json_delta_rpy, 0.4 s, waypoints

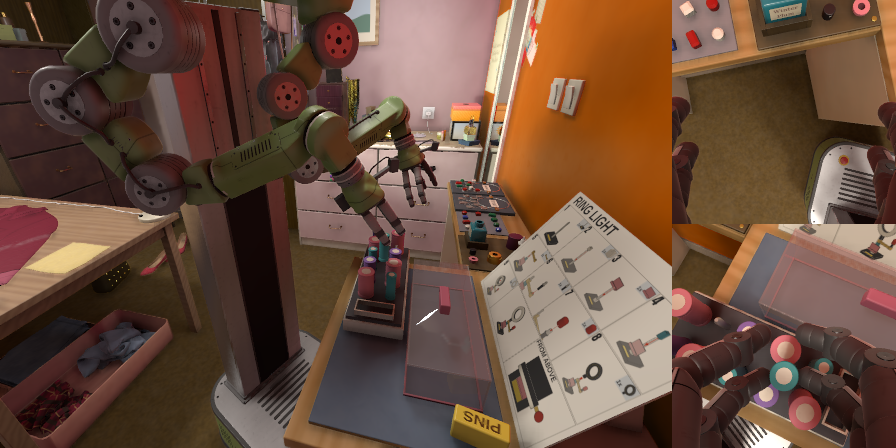R 348 68 186, 34 42 -84, 78 -63 0, 16, tips 18 -16 146, 18 16 146, -18 17 147, -18 -17 147. L 264 410 151, 40 12 -91, 21 -98 -4, 126, tips 18 74 147, 18 -74 147, -18 -74 147, -18 74 147. Base. Camera 640 -443 495, -58 68 -45, 77 64 -3

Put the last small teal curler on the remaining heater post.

{"right": {"position": {"x": -22.3, "y": 90.9, "z": 1.4}, "rotation": {"roll": 0.5, "pitch": 0.2, "yaw": 16.7}, "thumb": {"thumb_x": 0.0, "thumb_y": -0.1, "thumb_z": 0.0}, "index": {"index_x": 0.0, "index_y": 0.3, "index_z": 0.1}, "middle": {"middle_x": 0.0, "middle_y": -4.9, "middle_z": -1.9}, "ring": {"ring_x": 0.0, "ring_y": 5.0, "ring_z": -2.0}}, "left": {"position": {"x": 0.2, "y": 0.3, "z": -0.2}}, "base": {"forward": -0.1, "left": -0.2, "turn_left": 0.0}}
